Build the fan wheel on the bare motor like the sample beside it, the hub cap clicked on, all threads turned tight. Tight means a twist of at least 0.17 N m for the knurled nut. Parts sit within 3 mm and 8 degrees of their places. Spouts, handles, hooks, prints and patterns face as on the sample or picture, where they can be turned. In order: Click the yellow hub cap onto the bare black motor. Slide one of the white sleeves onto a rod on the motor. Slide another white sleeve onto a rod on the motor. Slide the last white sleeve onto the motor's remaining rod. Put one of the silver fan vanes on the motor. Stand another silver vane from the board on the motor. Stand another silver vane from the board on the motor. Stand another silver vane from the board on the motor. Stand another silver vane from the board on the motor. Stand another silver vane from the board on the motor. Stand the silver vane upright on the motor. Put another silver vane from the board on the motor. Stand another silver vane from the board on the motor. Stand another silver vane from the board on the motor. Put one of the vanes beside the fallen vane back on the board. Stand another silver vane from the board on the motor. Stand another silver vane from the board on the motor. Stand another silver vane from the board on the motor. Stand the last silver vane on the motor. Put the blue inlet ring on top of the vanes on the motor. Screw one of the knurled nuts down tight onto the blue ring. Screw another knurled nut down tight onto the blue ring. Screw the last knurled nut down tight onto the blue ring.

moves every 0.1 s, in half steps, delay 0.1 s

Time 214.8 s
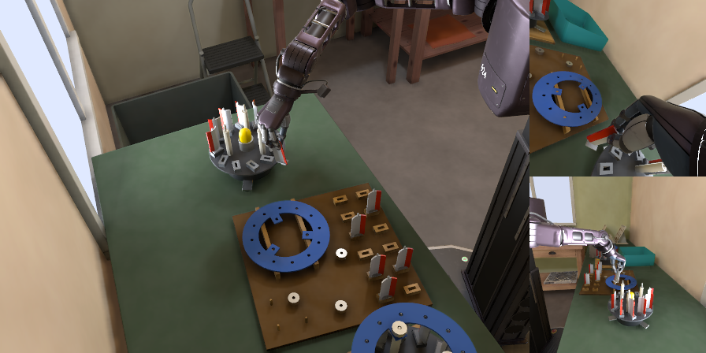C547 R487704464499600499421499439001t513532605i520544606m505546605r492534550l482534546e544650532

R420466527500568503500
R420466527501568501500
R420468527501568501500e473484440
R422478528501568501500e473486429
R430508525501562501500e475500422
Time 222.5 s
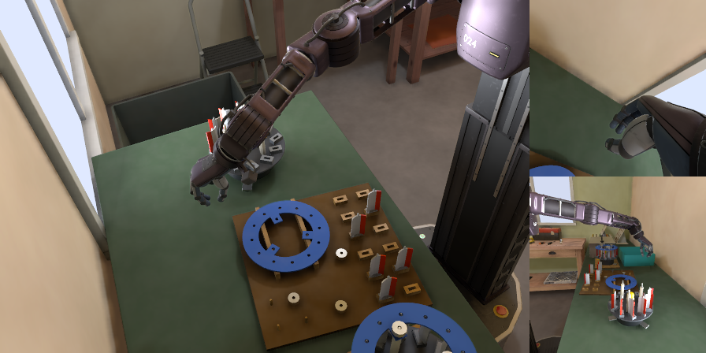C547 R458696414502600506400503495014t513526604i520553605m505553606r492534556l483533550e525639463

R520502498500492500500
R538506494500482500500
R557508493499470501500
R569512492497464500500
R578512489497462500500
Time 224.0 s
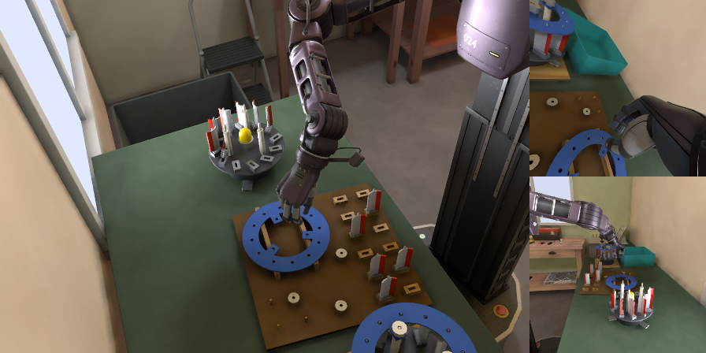C547 R506705406498600503440501420014t513526604i520553605m505553606r492534556l483533550e514641488

R574514487499462499500
R575514489499464499500
R577514487499462499500
R575512486499462499500
R575512486500462500500
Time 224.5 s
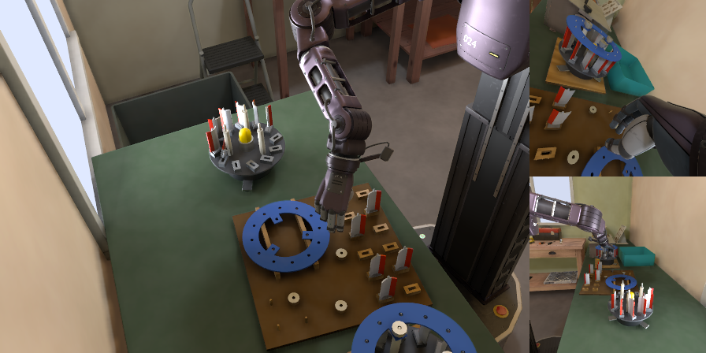C547 R525709403498600501470500405014t513526604i520553605m505553606r492534556l483533550e514644487

R574514487500464500500
R574514487500462497500e506498477
R574514487500462497500e509498469
R572514486499462499500e511498468
R574518487499464499500
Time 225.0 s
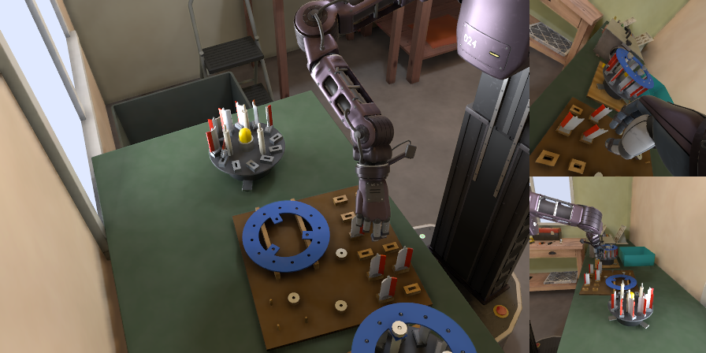C547 R543713400499600500504500400014t513526604i520553605m505553606r492534556l483533550e517644480

R571522487500464497500
R553532491501474499500
R530536494500484500500
R514526497
R506510500
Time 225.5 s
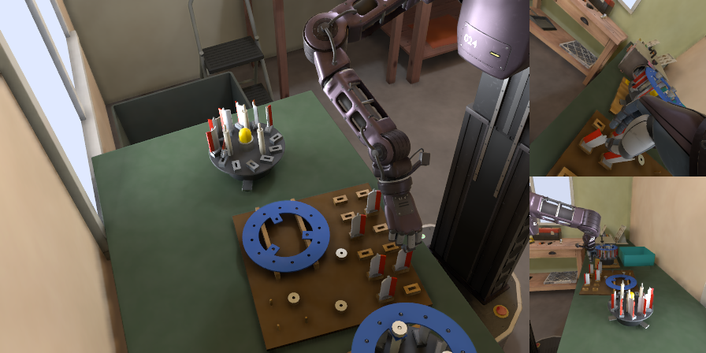C547 R555720398500600500524500403014t513526604i520553605m505553606r492534556l483533550e520648474

hold
hold
hold
R504520499500502500500
R504538499500504500500
R503542497
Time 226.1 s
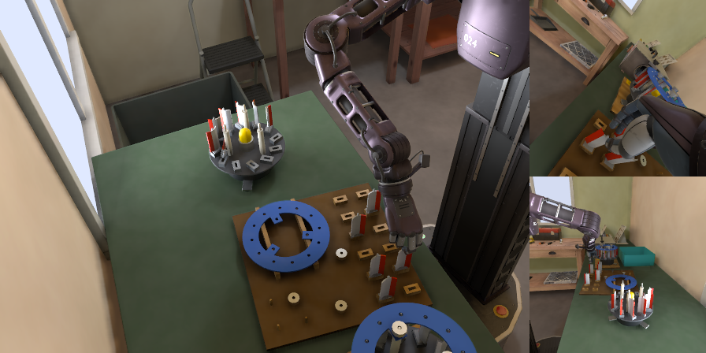C547 R555723399500600500523500403014t513526604i520553605m505553606r492534556l483533550e521651474

R501534499500502500500
R503520500
hold
R503500500
hold
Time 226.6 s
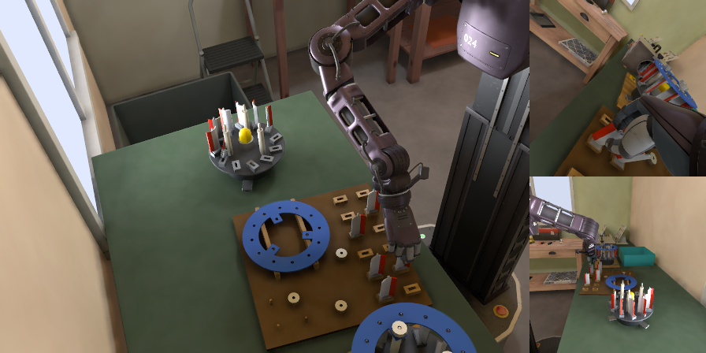C547 R555729398500600500522500402014t513526604i520553605m505553606r492534556l483533550e523655474

hold
Rt500504500i500496500m500494499
hold
Rt500504500i500496500m500495500
Rt500504500i500496500m500496500
Rt500504500i500496500m500496500
Rt500504500i500495500m500495500
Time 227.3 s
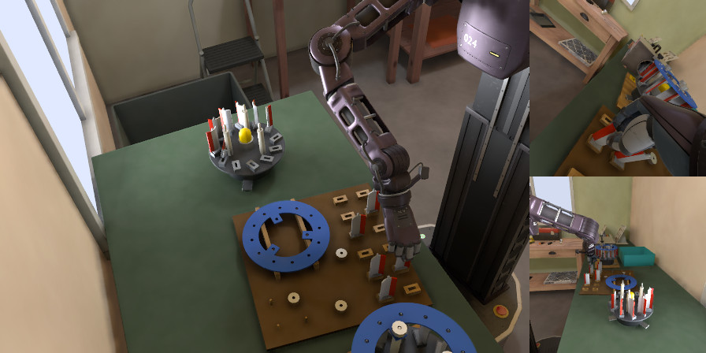C547 R555729398500600500522500402003t513531605i520547605m505546605r492534556l483533550e523655474

Rt500502500i500499500m500499500
Rt500507497i499498498m500498498r500500498l500500499
R500490500i499499499l500500498
R499468501t501508497i499496499m500496498r500500497
R487448512500508500500t501507498l500500498
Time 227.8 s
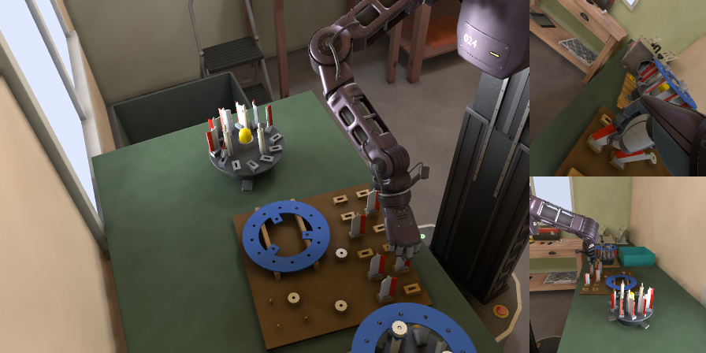C547 R555728398500600500522500402001t513532604i520547605m506545605r492534554l482533549e522653475

R464436532500520500500m499495499r500500498l500500498e468462545
R444430545499528501500r500500498
R434432555500532500500
R429440559500536500500
R425448561500538500500r499501499l500501499
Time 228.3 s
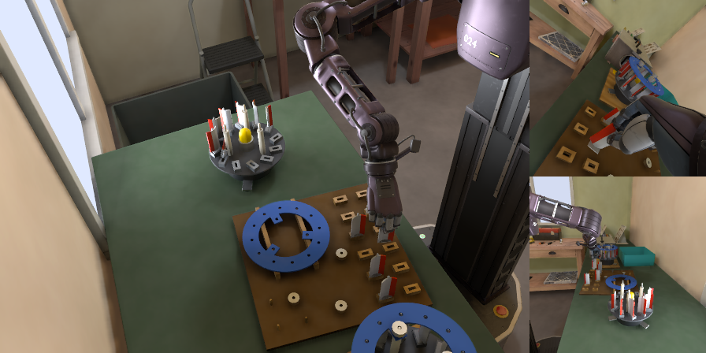C547 R542711408500600500501500400001t513532604i520545606m505544606r492534551l482533546e514644491

R425458561500538500500
R424470562500538500500e491478575
R424480562499538501500e496480573
R424492562501538501500
R424498562501538501500
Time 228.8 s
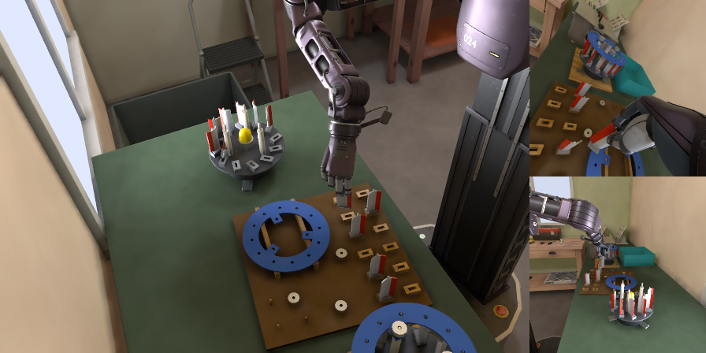C547 R521703425500600498467498406001t513532604i520545606m505544606r491535550l482534545e511639511

R424500562500538500500
R424502562499538501500
R424502562500538503500
R424502562501538501500
R424500562501540501500e509492538
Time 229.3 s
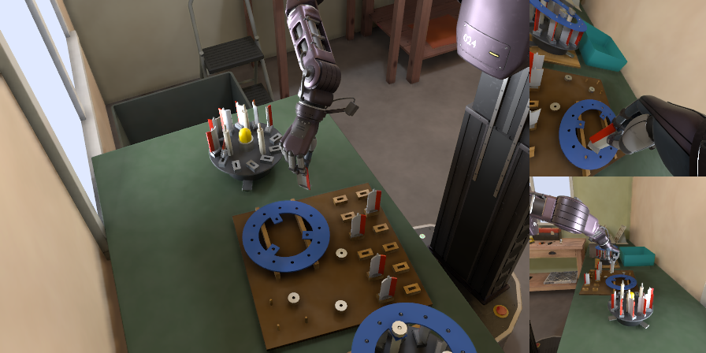C547 R500703441499600499437498423001t513532604i520545606m505544606r491535550l482534545e514640526

R424502562500540500500e509490536
R424500562499538501500e509494530
R424500562500538503500e509498527
R424502562501538501500e507498519
R424504562501538501500e505498514
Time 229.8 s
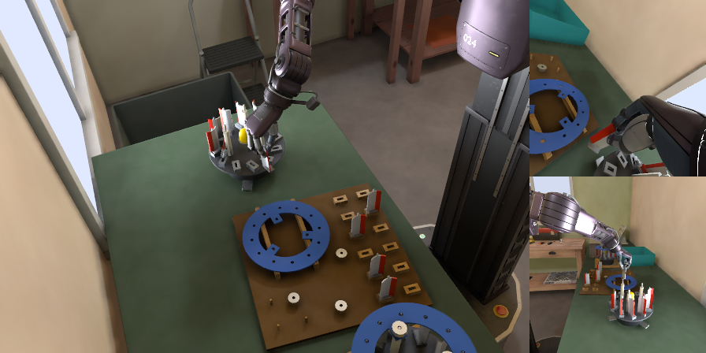C547 R479704457498600499414498449001t513532604i520545606m505544606r491535550l482534545e516638533

R422508561500538503500e503504506
R437518550500532503500e500508497
R458530534501522501500
R481528515501512501500
R496514504
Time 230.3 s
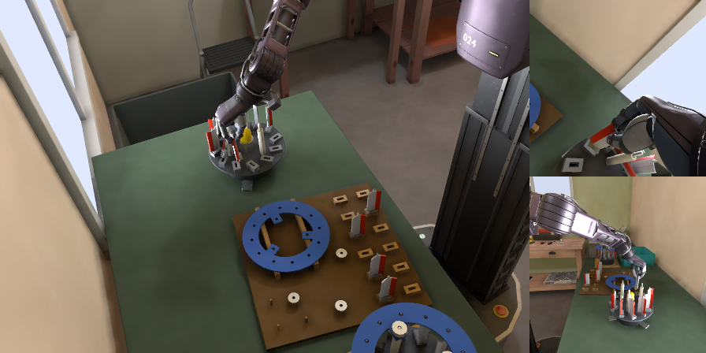C547 R463709470497600500403497474001t513532604i520545605m505544606r491535550l482534545e516640532

hold
R503498500
hold
hold
hold
R503508497500500506500t500507498m500495497r500500499
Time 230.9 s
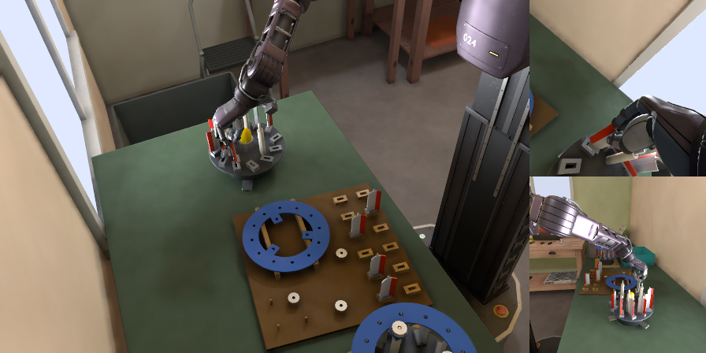C547 R463710470497600500403497475001t513532604i520545606m505544606r491535550l482534545e516641532

R503518497500500508500
R503524497
R503522497
R503514497
hold
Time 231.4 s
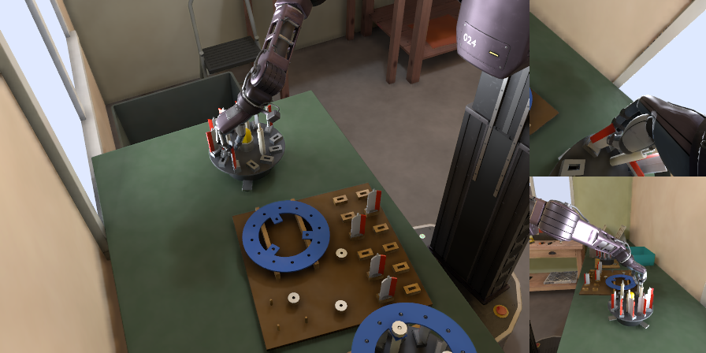C547 R462715470493600500403493475001t512531605i520545605m506544605r491535550l482534545e516644531

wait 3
Rt500504499i500499499m500498499
R501498499t500499500i500499500m500499500
R501496499t500498500i500502500m500502500
R501492499t500496500i500504500m500504500
R503476500t500494500i500508500m500509500r500500501l500500501
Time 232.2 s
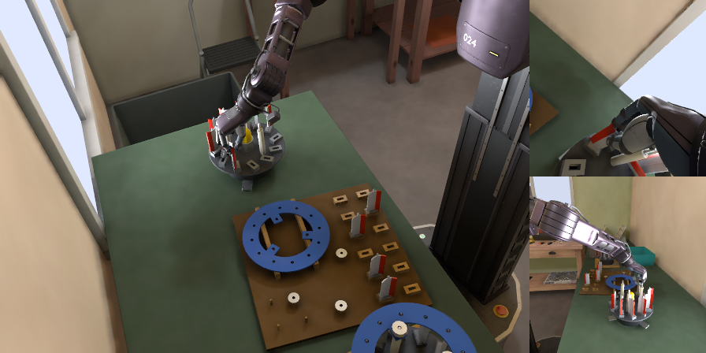C547 R462714470493600500403493475004t512529605i520546605m506545605r491535550l482534545e516644531

R506458497500498500500t500497500i500506500m500507500r500500503l500499503
R517450489500492500500
R530454479500482500500r500500503l501500503
R547472468500472500500
R559490460501464499500r500500502e500488506
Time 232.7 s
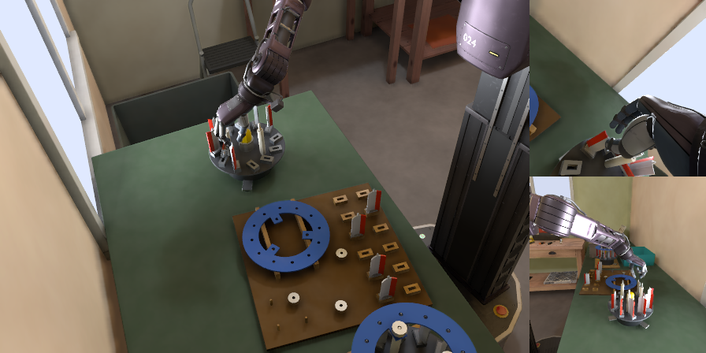C547 R466705467493600499406493467015t512526605i520553605m506553605r491534553l482533549e517639535

R563504456500460497500m499500500l500500501
R563510456500460497500
R565512458500460497500r500499501
R565510458500460497500
R565510455501460499500
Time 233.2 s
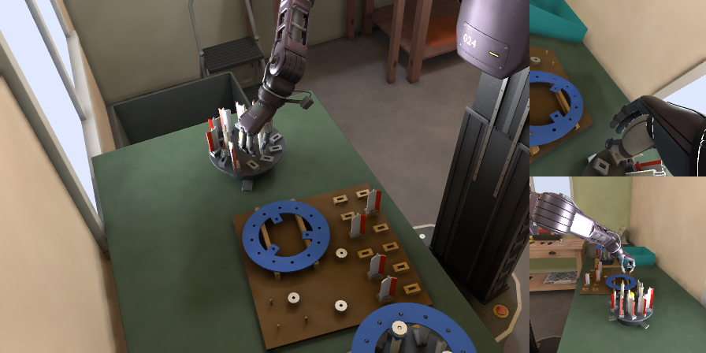C547 R483706456495600498423495436015t512526605i520553605m505553605r492534555l482533550e516639534

R563510456501460499500
R565510455501460499500e492496480
R563508456500462497500
R563508456500460497500
R563510456501460499500
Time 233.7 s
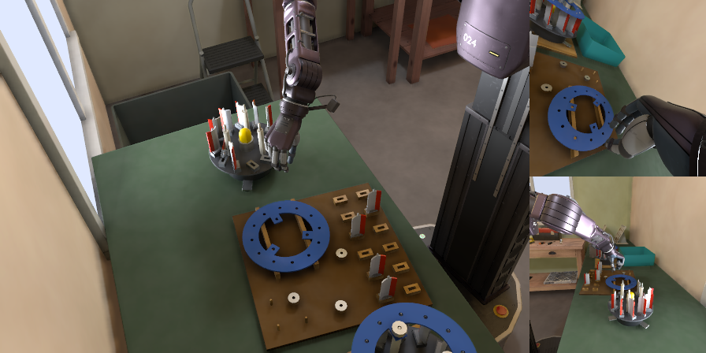C547 R499709445498600497450497413015t512526605i520553605m505553605r492533555l482533550e514639528

R563510456501460499500
R565510455501460499500
R563510456501460499500e488492453
R565510458501460499500e488488447
R563510456501462499500e490488443
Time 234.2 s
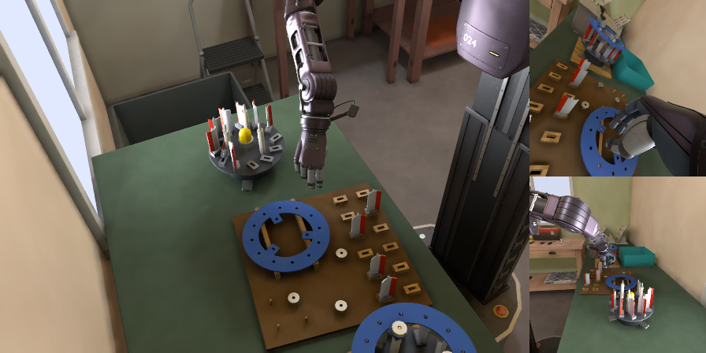C547 R515712434499600498485498401015t512526605i520553605m505553605r492533555l482533550e512638516

R563510456501462499500
R563514456503460500500
R560520459503462500500
R547530468500472500500
R532536481500482500500
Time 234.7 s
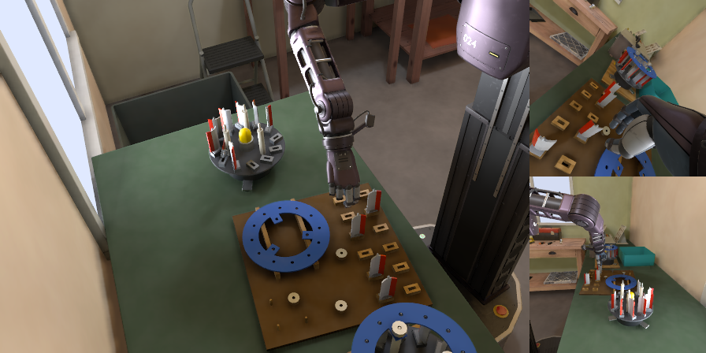C547 R531716424500600500519500402015t512526605i520553605m505553605r492533555l482533550e511637500

R516526493
hold
hold
hold
hold
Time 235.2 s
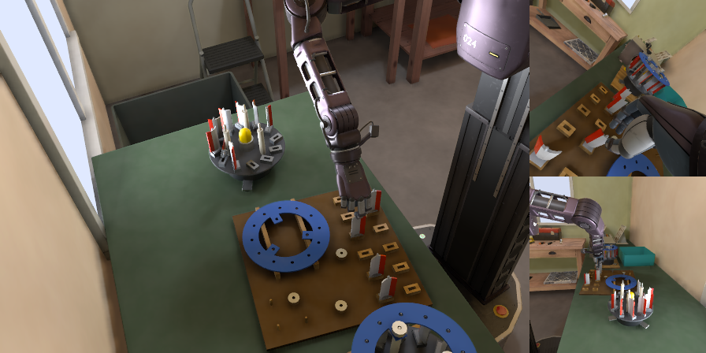C547 R533720422500600500524500403015t512526605i520553605m505553605r492533555l482533550e512639497

R503520497500502500500
R504538496
R503542497500502500500
R504534499
R504520499
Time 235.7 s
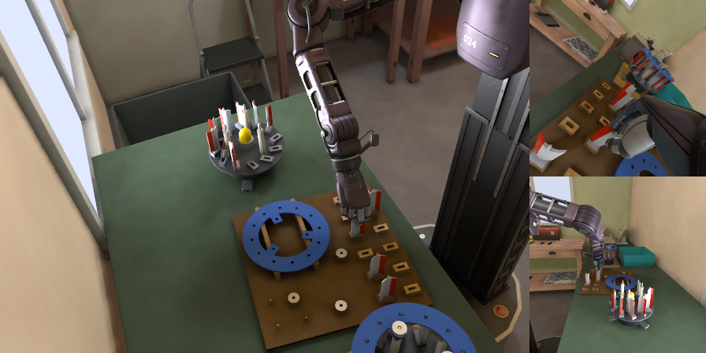C547 R534728422500600500523500403015t512526605i520553605m505553605r492533555l482533550e513645496

hold
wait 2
Rt500506500i500495500m500495500
hold
Rt500506500i500495500m500495500
Rt500506500i500494500m500495500
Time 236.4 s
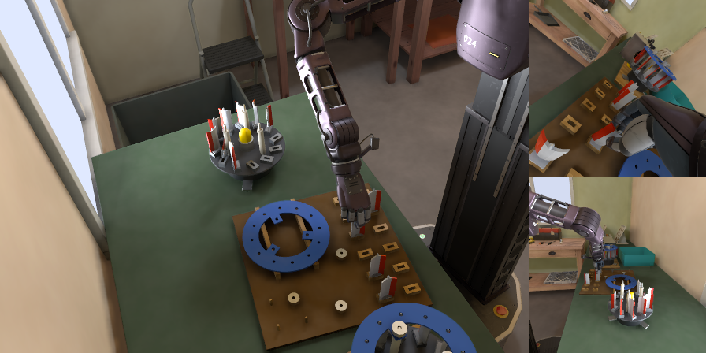C547 R534729422500600500523500403006t512530605i520549605m505549605r492533555l482533550e513646496

Rt500505500i500495500m500495500
Rt500502499i500498499m500499499
Rt501508497i499497498m500498498r500500499l500500499
Rr500500497l500500498
R500490500500502500500t501509497i499497499m500496498
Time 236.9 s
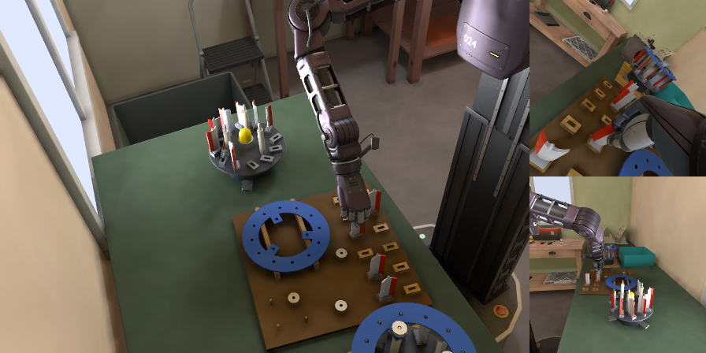C547 R534729422500600500523500403001t512533605i520546605m505547605r492533555l482533549e513646496

R499468501t501507498r500500497l501500498
R483454517500510500500i499496499l501500498
R457454539500522500500
R435462554499532501500r500501498l500501498
R427468562499538501500e501484582
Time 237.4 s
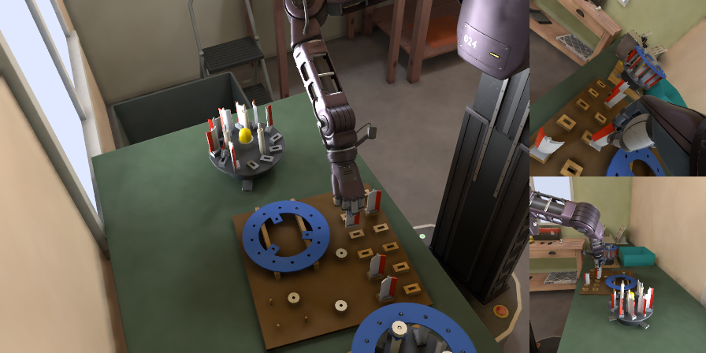C547 R527720427500600500512500401001t513533605i520546606m505547605r492533551l482533546e511641508

R422474563500540500500
R424476562500538500500
R425476561499538501500
R424476562499538501500
R425476563499538501500
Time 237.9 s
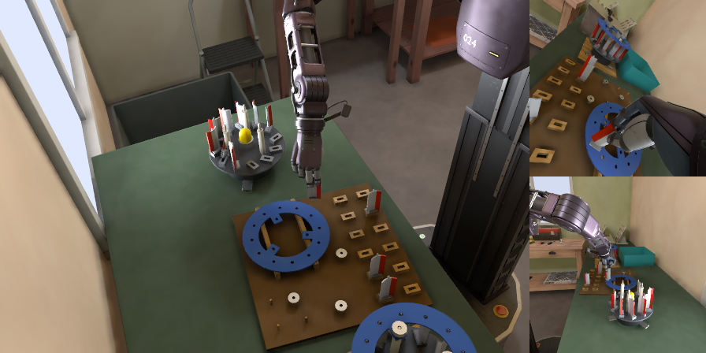C547 R506714443500600498477498403001t513533605i520546606m505547605r492534550l482534545e514638527

R425476563499538501500
R424478562500538500500
R424478562500540500500e513484537
R425478561500538503500e511484529
R425482561500538503500
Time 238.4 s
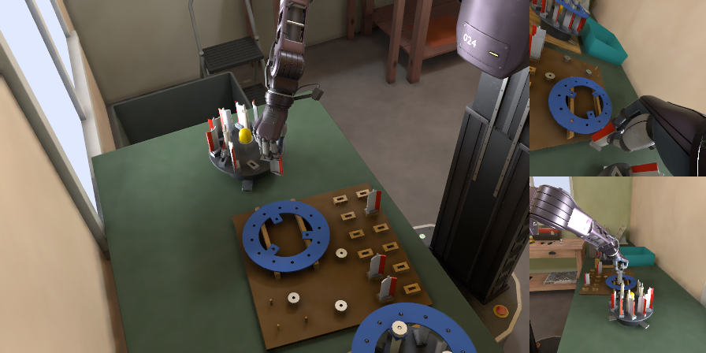C547 R486708460499600498445497417001t513533605i520546606m505547605r492534550l482534545e517634538

R437496552500532503500
R457516536500522500500
R478522518500512500500
hold
hold
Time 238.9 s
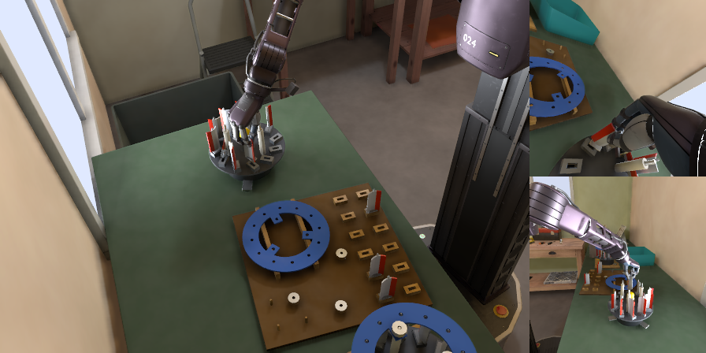C547 R473710470498600498429497430001t513533605i520546606m505547605r492534550l482534545e518636540

hold
hold
hold
R501504499501506499500
R502508496500510497500
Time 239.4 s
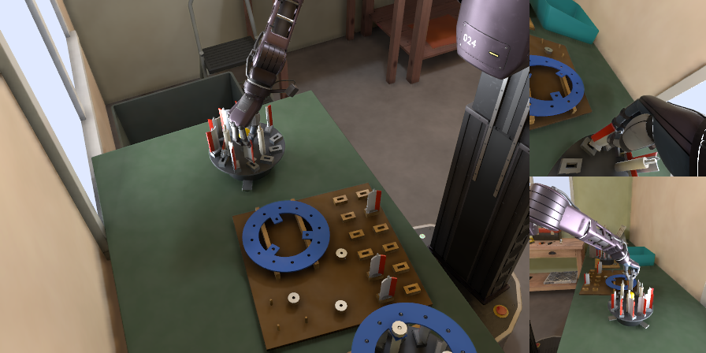C547 R473710470498600498428497431001t513533605i520546606m505547605r492534550l482534545e518636540

R502512496500510497500
R503514497500508497500
R501518499
R503518500500502500500
hold
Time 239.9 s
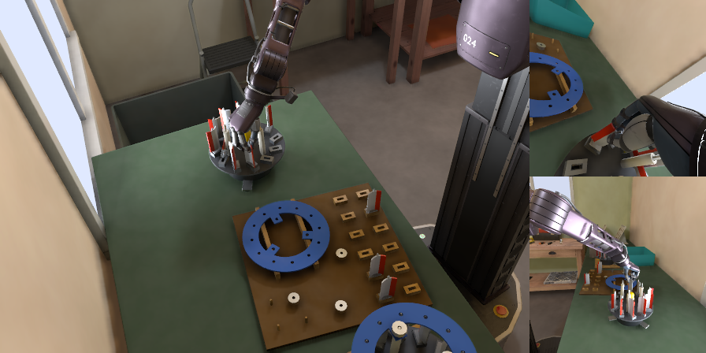C547 R473714469500600498424499435001t513533605i520546606m505547605r492534550l482534545e518638538

R503502497
hold
hold
R503500500
hold
hold
